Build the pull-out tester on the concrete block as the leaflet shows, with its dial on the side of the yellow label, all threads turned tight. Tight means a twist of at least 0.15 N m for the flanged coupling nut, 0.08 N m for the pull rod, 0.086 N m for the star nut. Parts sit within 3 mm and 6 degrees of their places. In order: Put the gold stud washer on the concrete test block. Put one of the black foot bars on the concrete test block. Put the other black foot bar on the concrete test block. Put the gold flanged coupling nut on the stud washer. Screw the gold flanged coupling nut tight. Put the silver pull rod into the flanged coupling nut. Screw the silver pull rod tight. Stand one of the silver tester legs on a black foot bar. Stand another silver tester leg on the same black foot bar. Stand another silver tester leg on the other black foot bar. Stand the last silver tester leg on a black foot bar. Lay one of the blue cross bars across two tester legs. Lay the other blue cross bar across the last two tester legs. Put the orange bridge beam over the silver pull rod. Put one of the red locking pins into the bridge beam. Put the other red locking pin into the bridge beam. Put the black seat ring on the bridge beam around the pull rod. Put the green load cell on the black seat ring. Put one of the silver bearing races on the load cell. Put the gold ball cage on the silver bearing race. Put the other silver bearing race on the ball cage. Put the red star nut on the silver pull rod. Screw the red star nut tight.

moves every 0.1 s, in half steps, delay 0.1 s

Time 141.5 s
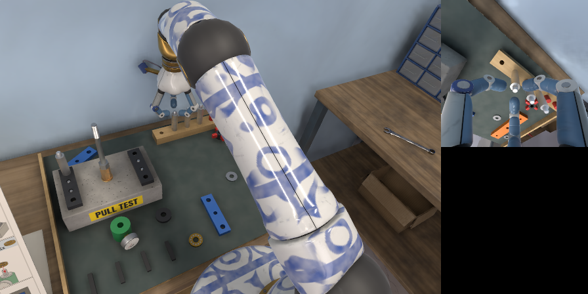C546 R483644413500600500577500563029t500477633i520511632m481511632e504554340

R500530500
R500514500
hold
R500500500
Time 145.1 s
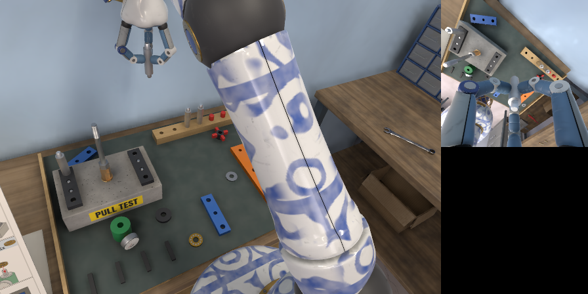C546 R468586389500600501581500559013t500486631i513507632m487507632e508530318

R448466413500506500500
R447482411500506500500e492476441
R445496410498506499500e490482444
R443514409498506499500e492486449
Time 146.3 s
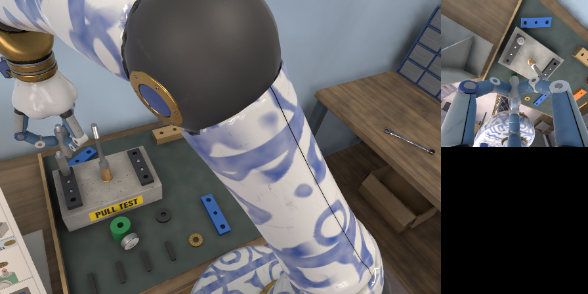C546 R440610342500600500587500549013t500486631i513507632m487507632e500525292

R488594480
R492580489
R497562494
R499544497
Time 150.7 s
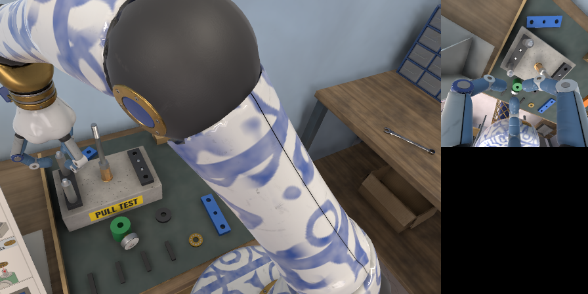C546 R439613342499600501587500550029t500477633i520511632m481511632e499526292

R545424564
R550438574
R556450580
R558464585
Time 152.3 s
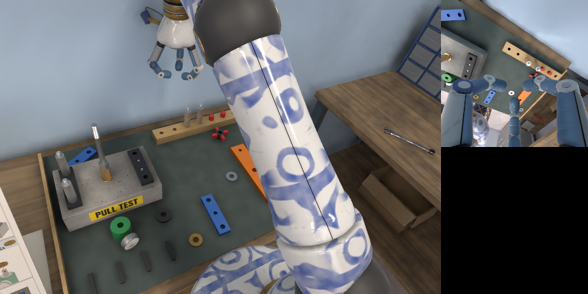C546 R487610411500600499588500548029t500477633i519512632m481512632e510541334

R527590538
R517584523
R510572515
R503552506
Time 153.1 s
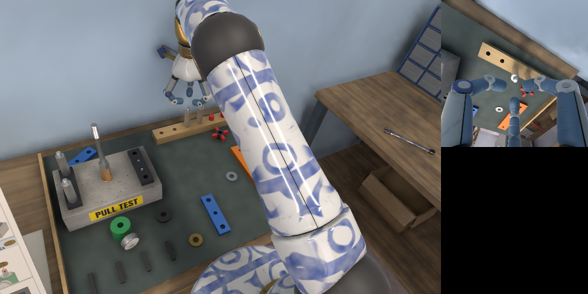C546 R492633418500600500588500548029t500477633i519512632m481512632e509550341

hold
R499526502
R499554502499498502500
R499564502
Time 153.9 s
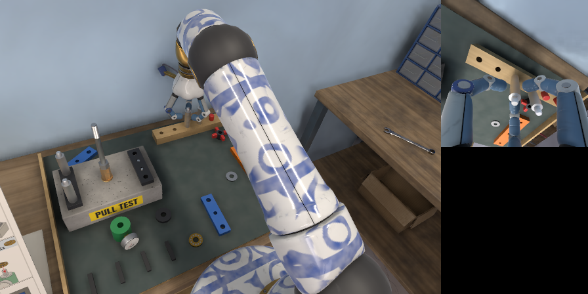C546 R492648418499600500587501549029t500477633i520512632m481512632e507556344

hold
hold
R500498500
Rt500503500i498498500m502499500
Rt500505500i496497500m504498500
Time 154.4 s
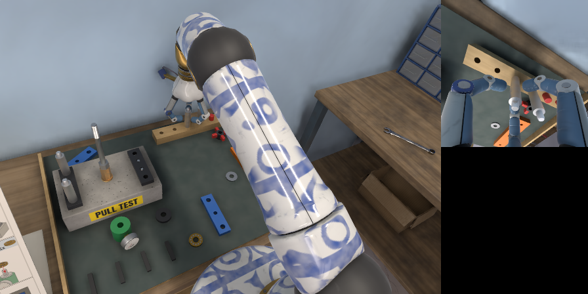C546 R492649418499600500587500549029t500477633i520512632m481512632e507556344

Rt500505500m504498500
Rt500504500i496498500m504497500
Rt500504500i496498500m504497500
Ri496498500m504497500
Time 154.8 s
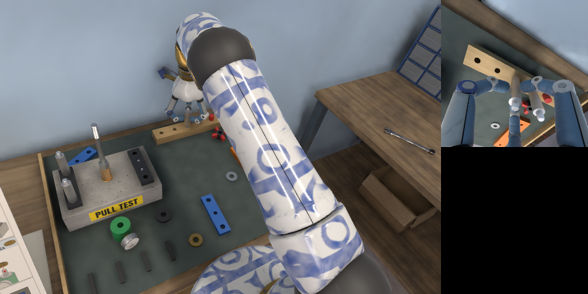C546 R492649418499600500587500549019t500483633i516509632m484509632e507556344

Rt500504500i496498500m504498500
Rt500500499i498499499m502499499
Rt500503497i495497496m505497496
Rt500505495i492495493m508495493
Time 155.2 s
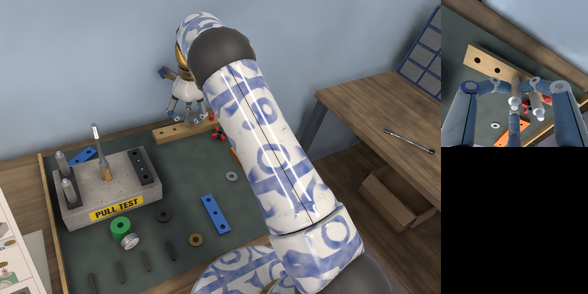C546 R492649418499600500587500549015t500485633i513508633m487508633e507556344

Rt500506496i491495494
Ri492496495m508496495
hold
hold
R500478500
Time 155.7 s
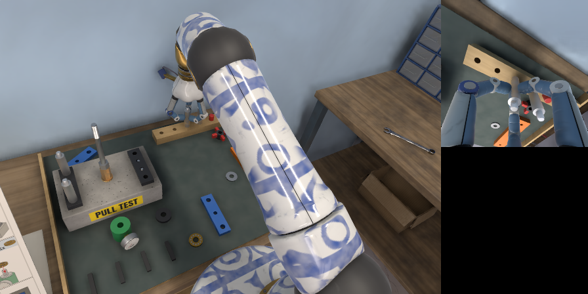C546 R492649418499600500587500549013t500486632i513507632m487507631e507556344

R497454496
R486434481
R473430462
R460438441
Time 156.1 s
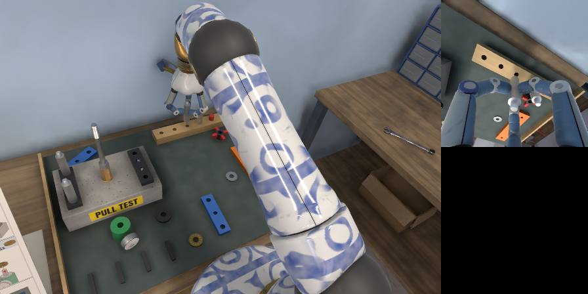C546 R490641416499600500587501549013t500486632i513507632m487507631e507552341

R451452427
R444466420499500497500
R441476417
R442486415
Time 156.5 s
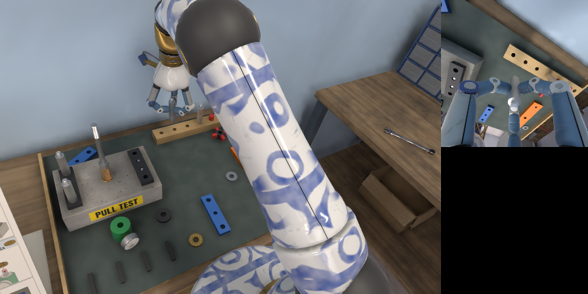C546 R479630400500600501587500549013t500486632i513507632m487507631e503538325

R444492416
R447498422
R453504432
R463510447
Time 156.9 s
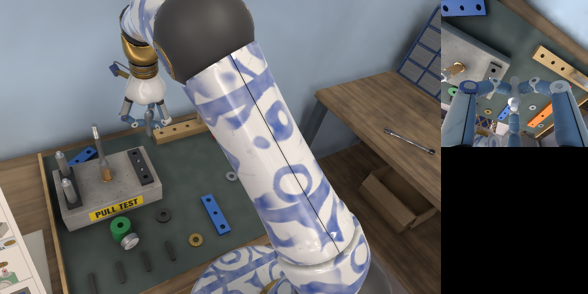C546 R467629383500600500587500549013t500486632i513507632m487507631e500533314

R475512463
R488508480
R497502494
hold
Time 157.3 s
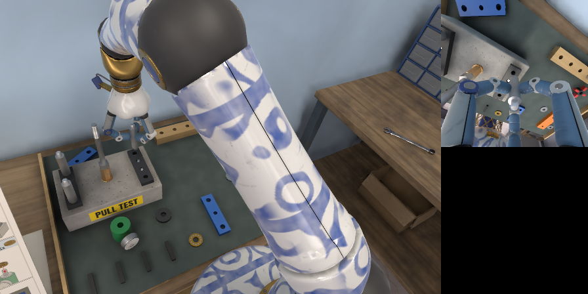C546 R463631376500600500587500549013t500486632i512508632m488507631e499533312

hold
R500502500
R498506499
R497510501
R497510501
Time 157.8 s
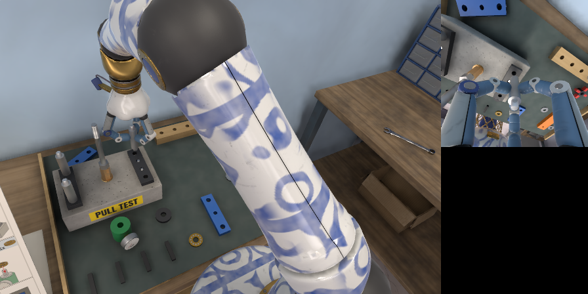C546 R463632376500600500587500549013t500486632i512508632m488507631e499533312

R497510501
R498510499i493494495
R500512500
R500512500
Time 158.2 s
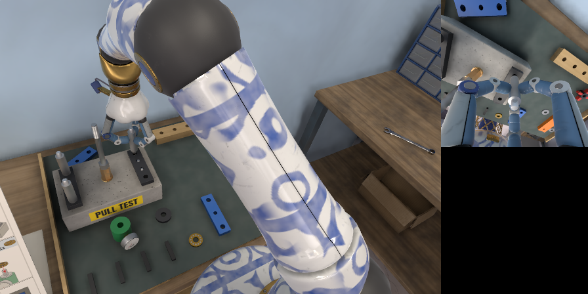C546 R462634376500600500587500549013t500486632i513507632m488507631e497535313

R500510500
R502508501
R502508501
R502510501
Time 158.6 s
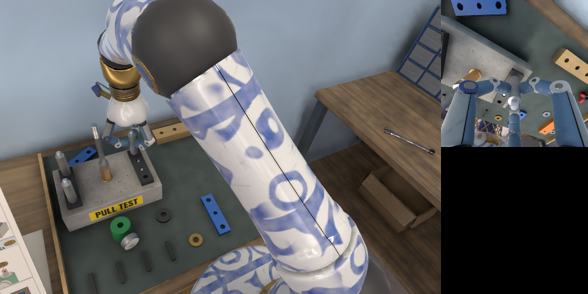C546 R462636376500600500587500549013t500485632i513507632m488507631e497535313

R500512500
hold
R500498500
hold
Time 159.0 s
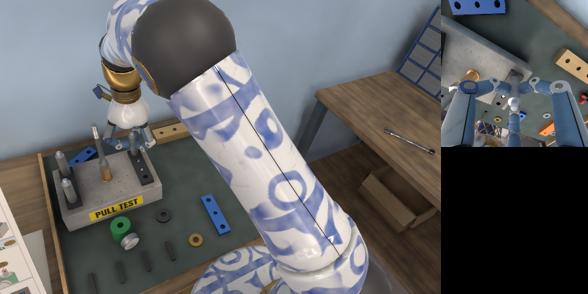C546 R462638376500600500587500549013t500485631i513507631m488507631e497536314

hold
hold
hold
Rm506495496
Rt500503498i496497497m503497498
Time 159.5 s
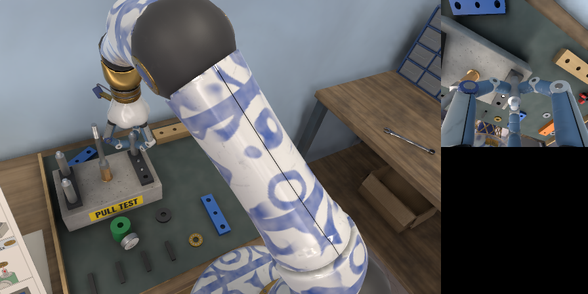C546 R462637376500600500587500549013t500485632i513507632m488507631e497536314

R500498500t500501500i499500500m501500500
Rt500499500i501500500m500501500
R500498500t500498500i501501500m499501500
R500496500t500498499i502501499m498501499
Rt500497499i502501499m497501499
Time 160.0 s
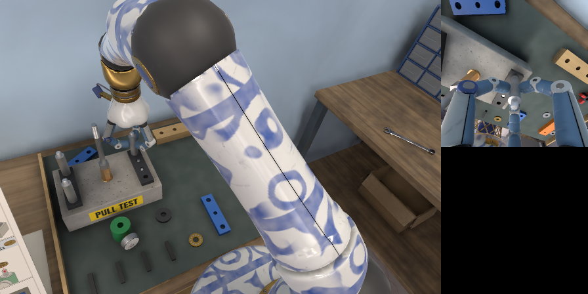C546 R462637376500600500587500549016t500483632i514508632m487508632e497536314

R500496500t500495500i505503500m495503500
R500494500t500495501m495503501
R500480500
R500462500i502501501
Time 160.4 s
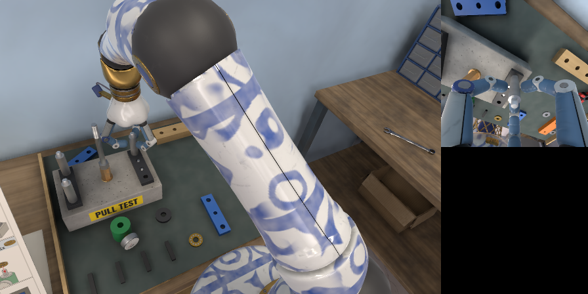C546 R462636376500600500587500549027t500478632i519511632m482511632e497535313

R506444506
R514428517
R527426533
R543440554
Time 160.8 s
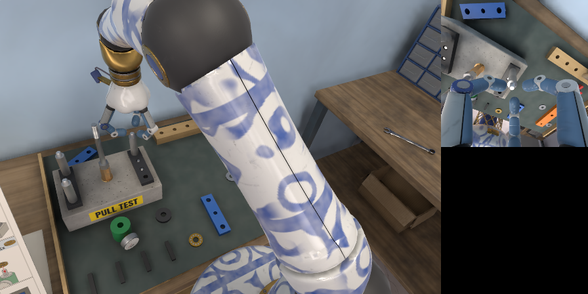C546 R464623378500600500587500549029t500477632i520511633m481511632e502531312

R555460570
R563476576
R565488577
R565498577
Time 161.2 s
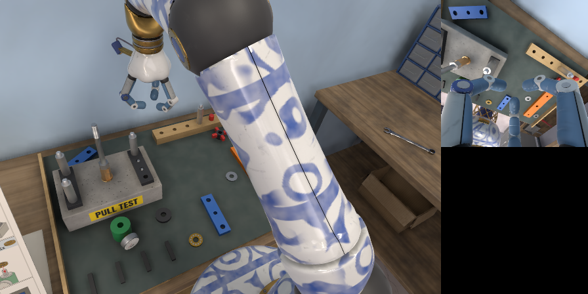C546 R476615393500600500587500549029t500477632i520511633m481511632e506533322

R564508579
R563518576
R562530574
R558542569
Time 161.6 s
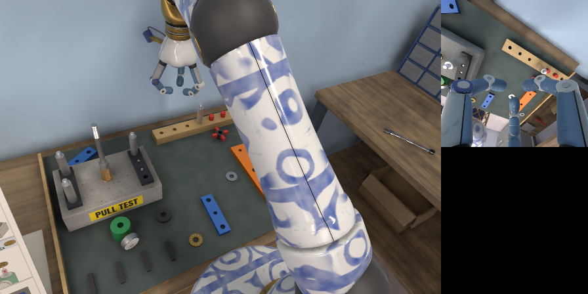C546 R488617408500600500587500549029t500477632i520511633m481511632e509538331

R549550560
R538554547502500501500
R526550531
R514542517
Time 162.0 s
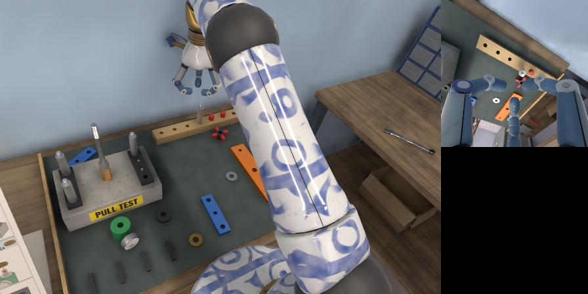C546 R499628421500600499587500549029t500477632i520512633m481511632e514550344

R507528508
R501514503
hold
hold
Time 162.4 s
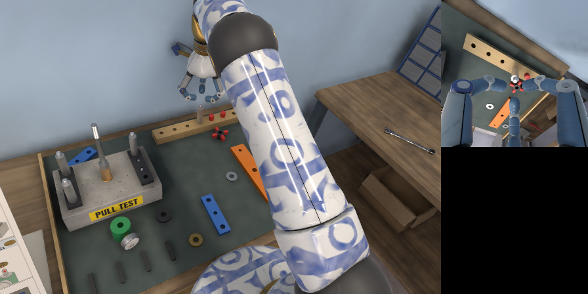C546 R500633423499600501587500549029t500477632i520512633m481511632e514551345

R500528500
R503556499497500498500
R503566499
R500558500
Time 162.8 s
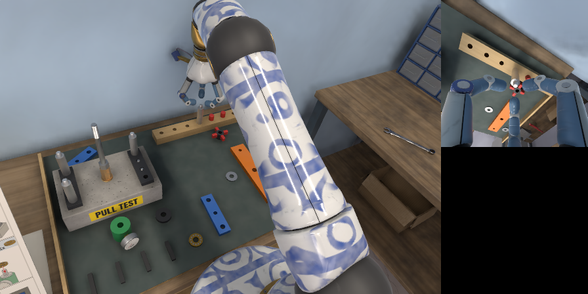C546 R501639423500600500587500549029t500477632i520512633m481511632e513554346

R499544502
R500532500
R500516500
R500506500
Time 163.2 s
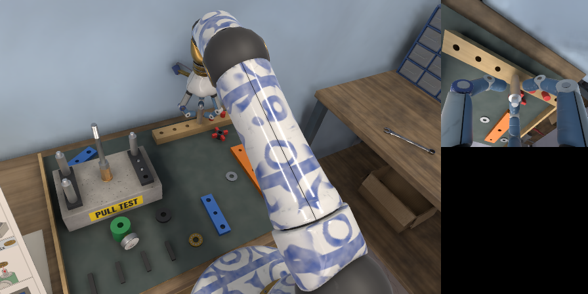C546 R501649423500600499587500549029t500477632i520512633m481511632e513558348

hold
hold
Rt500506500i496497500m504498501
hold
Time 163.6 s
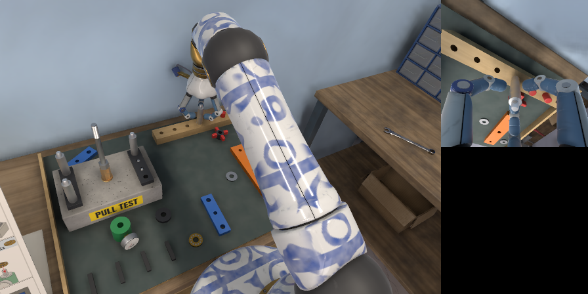C546 R501649423500600500587500549029t500477632i520511633m481511632e512558348

Rt500505500i495497500m504498500
Rt500504500i495498500m505497500
Rt500503500i495498500m505497500
Rt500504500i495497500
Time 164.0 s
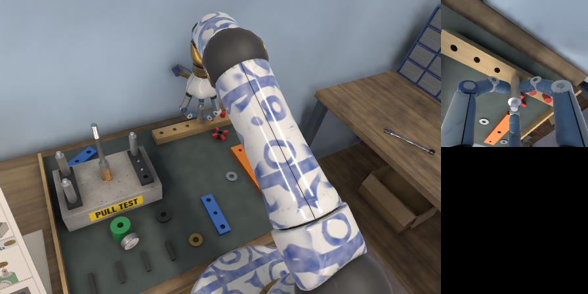C546 R501649423500600500587500549016t500484633i514508633m486508633e512558348

Rt500500499i498499498m502499498
Rt500502497i495497495m505497495
Rt500505496i492495493m508495493
Rt500506496i491495494m509495494
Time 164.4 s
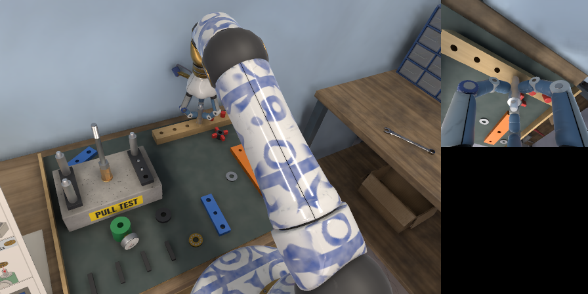C546 R501649423500600500587500549013t500485632i513507632m487507632e512558348

Rm508496495
Rt500505497i492496495
hold
hold
R500476500
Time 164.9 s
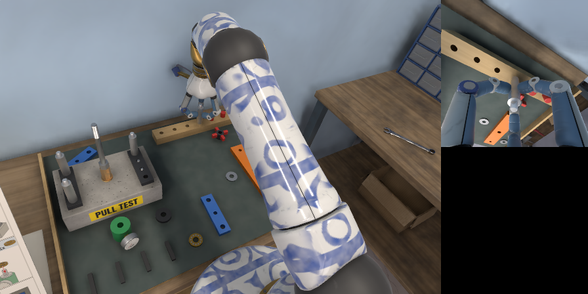C546 R501649423500600500587500549013t500485631i513507632m488507632e512558348

R497452494
R484434468
R472436436
R463444415
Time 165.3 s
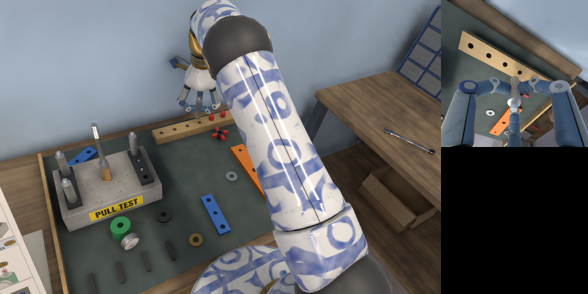C546 R498638416500600500587500549013t500485631i513507632m488507632e511548341

R460456404e475432422
R457468400
R456476398
R456482398
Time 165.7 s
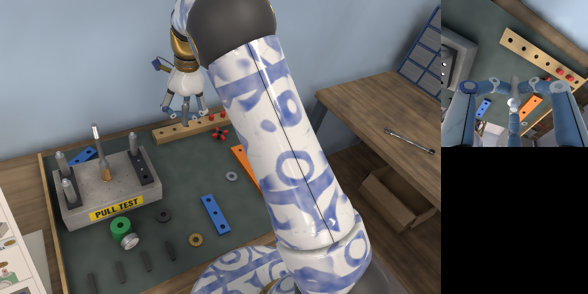C546 R489631396500600500587500549013t500485631i513507632m488507632e508534324

R456486398
R455492397
R456496398
R460500404
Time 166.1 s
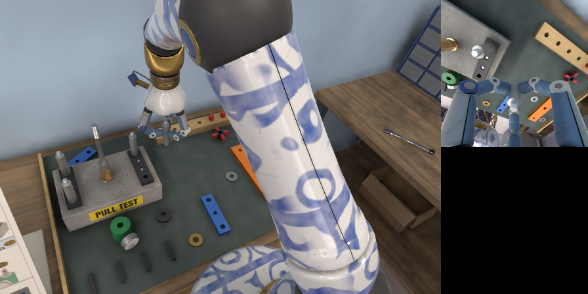C546 R479629374500600500587500549013t500485631i513507632m488507632e508525309

R464504416500500500500
R471510433
R481512453
R490508476
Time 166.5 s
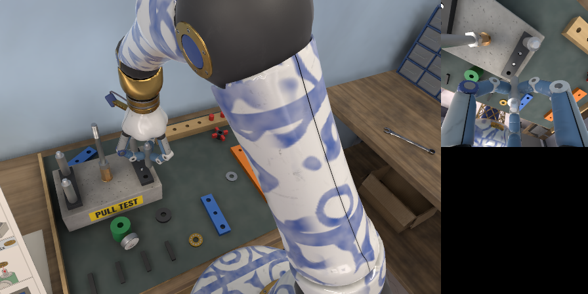C546 R474630360500600500587500549013t500485631i513507632m488507632e508523302

hold
hold
hold
R500500500
R498506499
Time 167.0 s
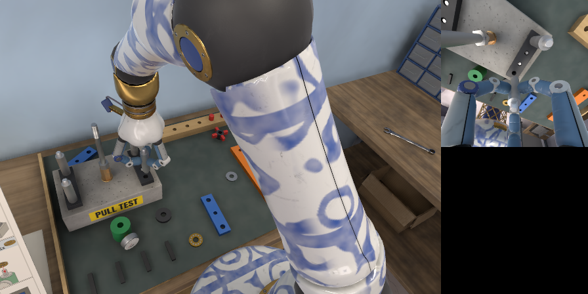C546 R473631358500600500587500549013t500485631i513507632m488507632e508522301

R497510501
R497510501
R497510501
R500510500
